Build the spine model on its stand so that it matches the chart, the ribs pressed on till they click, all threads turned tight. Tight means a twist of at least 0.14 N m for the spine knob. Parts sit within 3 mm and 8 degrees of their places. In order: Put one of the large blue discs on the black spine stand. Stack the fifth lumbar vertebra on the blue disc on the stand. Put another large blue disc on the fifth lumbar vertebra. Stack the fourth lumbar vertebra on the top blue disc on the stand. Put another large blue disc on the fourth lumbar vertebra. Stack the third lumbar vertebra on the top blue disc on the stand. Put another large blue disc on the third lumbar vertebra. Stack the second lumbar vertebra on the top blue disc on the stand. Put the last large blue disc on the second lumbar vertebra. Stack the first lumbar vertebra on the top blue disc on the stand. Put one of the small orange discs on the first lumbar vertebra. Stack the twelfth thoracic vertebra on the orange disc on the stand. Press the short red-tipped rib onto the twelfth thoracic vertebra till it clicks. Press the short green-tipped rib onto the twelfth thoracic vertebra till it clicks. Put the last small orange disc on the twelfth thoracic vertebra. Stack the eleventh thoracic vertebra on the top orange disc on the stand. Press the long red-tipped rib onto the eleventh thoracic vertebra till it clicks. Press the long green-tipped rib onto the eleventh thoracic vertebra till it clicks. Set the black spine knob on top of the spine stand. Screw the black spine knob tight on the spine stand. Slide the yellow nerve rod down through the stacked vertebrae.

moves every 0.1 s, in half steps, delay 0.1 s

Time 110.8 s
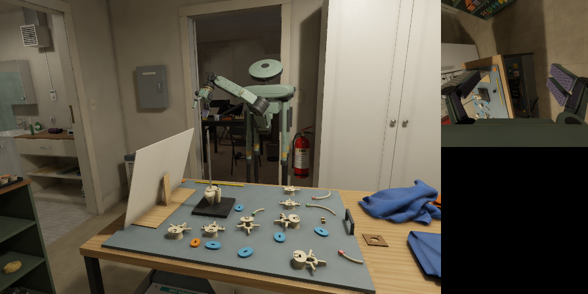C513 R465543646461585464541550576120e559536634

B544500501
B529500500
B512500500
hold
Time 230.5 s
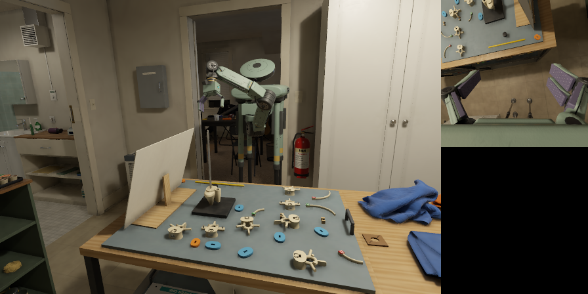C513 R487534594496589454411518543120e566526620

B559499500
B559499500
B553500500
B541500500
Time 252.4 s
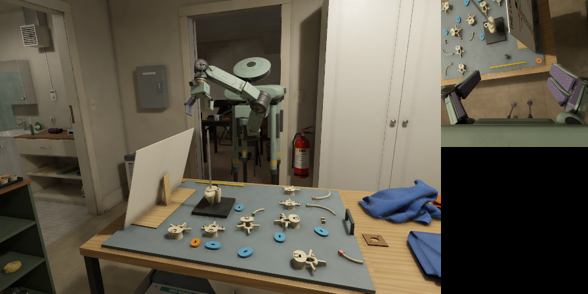C513 R475534565496589454411518542120e555526592

hold
B495500500
B482500500
B466500500
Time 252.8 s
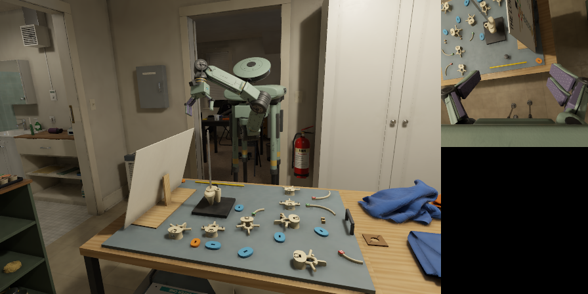C513 R475535565496589455411518542120e556526594

B452500500
B444500500
B441500500
B442500500
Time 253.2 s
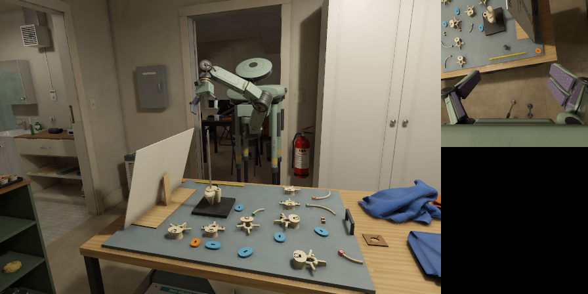C513 R482534584496589455411518542120e563526615

B450500501
B462500501
B478500500
hold
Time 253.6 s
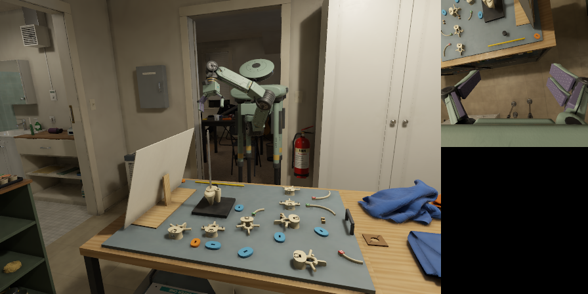C513 R489534603496589454411518542120e569526630

hold
hold
hold
hold
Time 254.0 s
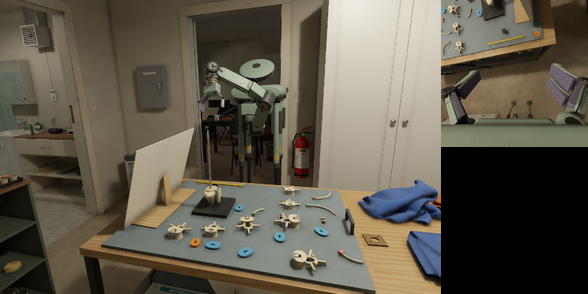C513 R489534603496589455411518542120e569526630

hold
hold
B503500500
B514500500
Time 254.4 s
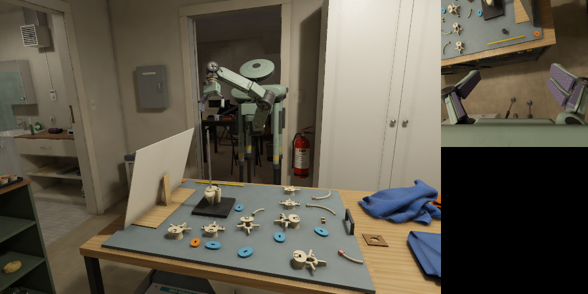C513 R489534603496589454411518542120e569526630

B529500500
B544500500
B555500500
B560499500
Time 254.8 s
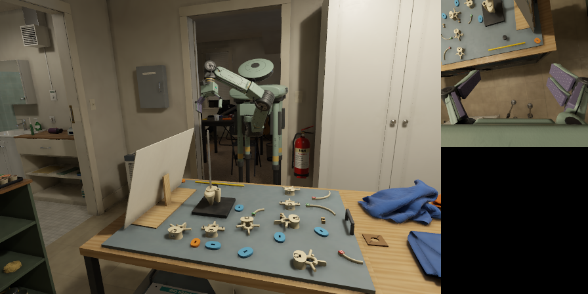C513 R484534588496589454411518542120e563526615

B559499500
B552499501
B540500501
B526500500
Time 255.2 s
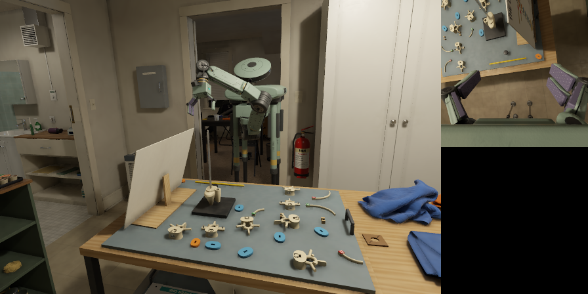C513 R476534567496589455411518542120e556526595

hold
hold
hold
hold
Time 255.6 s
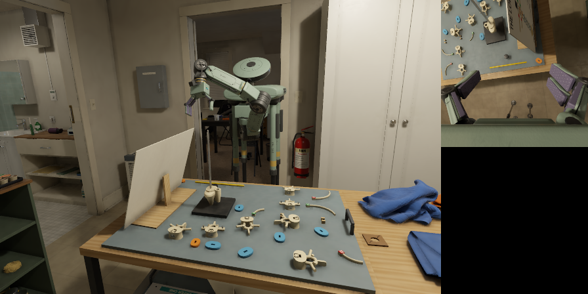C513 R475534565496589454411518542120e554526592

hold
hold
hold
B498500500
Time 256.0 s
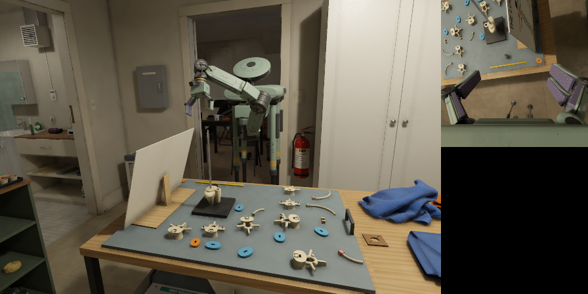C513 R475534565496589454411518542120e555526592

B489500500
B474500500
B459500500
B448500500
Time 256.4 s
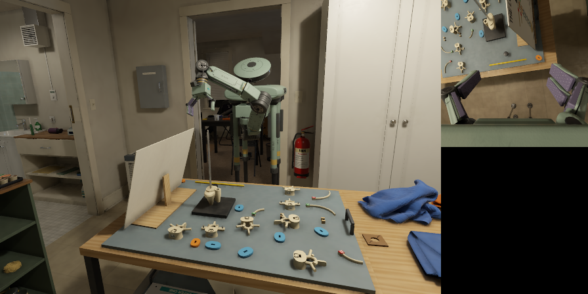C513 R478534573496589455411518542120e558526601

B442500500
B441500500
B446500500
B457500500
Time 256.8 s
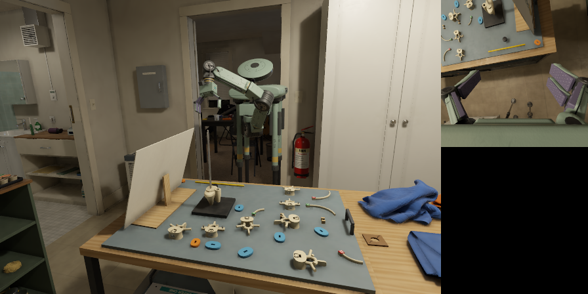C513 R487534597496589454411518542120e566526623

B471500500
B488500500
hold
hold
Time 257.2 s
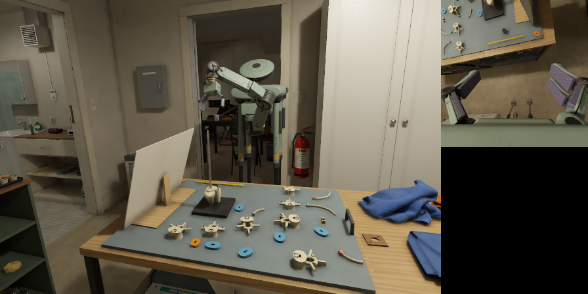C513 R489534603496589454411518542120e569526630

hold
hold
hold
hold
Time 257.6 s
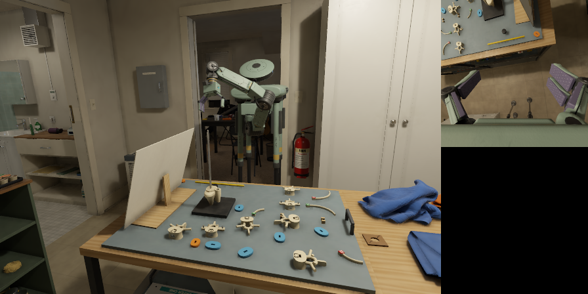C513 R489534603496589454411518542120e568526630

B501500500
B509500500
B522500500
B538500500
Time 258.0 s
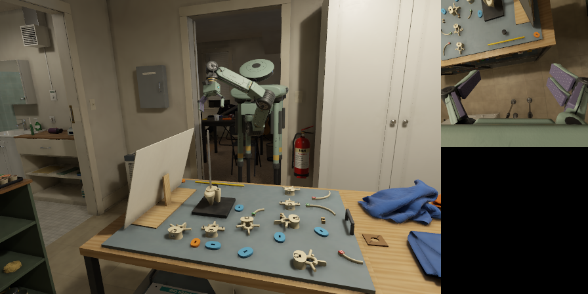C513 R488534601496589454411518542120e568526629

B551500500
B558500500
B558500500
B554500500
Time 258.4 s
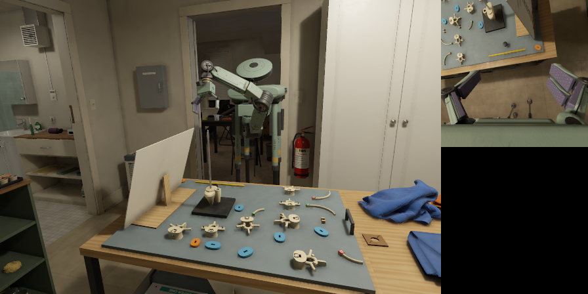C513 R480534578496589455411518542120e560526606

B546499500
B532499500
B515500500
hold
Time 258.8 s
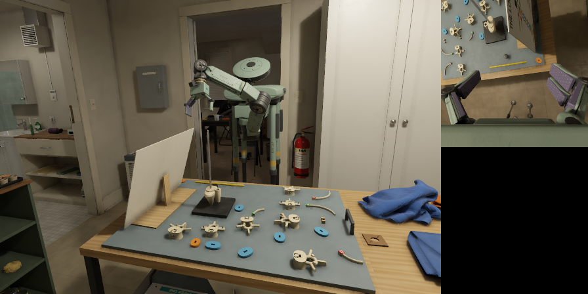C513 R474535564496589455411518542120e554526592

hold
hold
hold
hold
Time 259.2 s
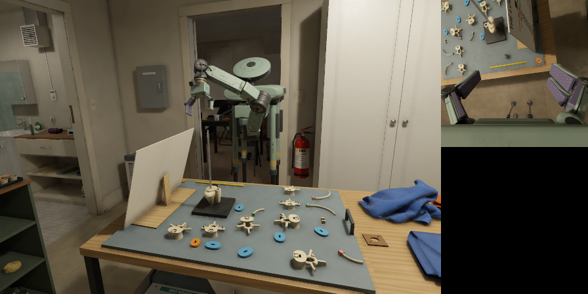C513 R475534565496589454411518542120e555526592

hold
hold
B500500500
B494500500
B481500500
